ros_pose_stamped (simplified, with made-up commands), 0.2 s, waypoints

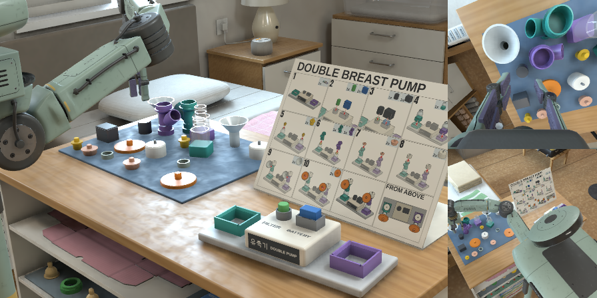R 764 297 122, 0 0 -100, -32 -95 0, 46. Base. Camera -326 -1173 634, 64 68 -35, 71 -70 -5
pose: {position: {x: 0.7639, y: 0.2973, z: 0.1225}, orientation: {x: 0.987, y: -0.160, z: 0.002, w: 0.001}}
gripper: {position: 0.0462}
base: {forward: 0.0000, left: 0.0000, turn_left: 0.000}

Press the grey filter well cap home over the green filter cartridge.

pose: {position: {x: 0.7639, y: 0.2973, z: 0.1055}, orientation: {x: 0.988, y: -0.156, z: 0.000, w: -0.002}}
